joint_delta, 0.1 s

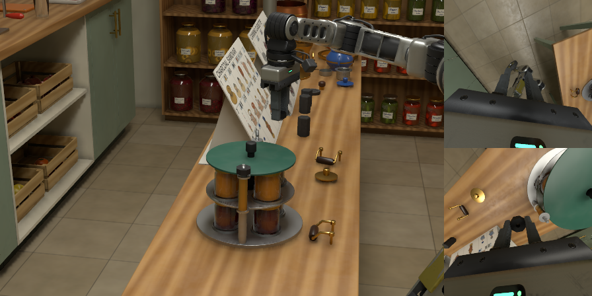R joints 91 64 -77 105 95 -104 -96, 417 -307 219, -1 0 -100, 66 75 -1, 29. L joints 97 95 -67 125 -72 114 69, 268 390 273, 0 0 -100, 57 -82 0, 30. Torso joints 336. Base. Camera 829 1324 774, -15 -92 -36, -99 16 1

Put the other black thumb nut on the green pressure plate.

R498424502456488503448490 B500500500
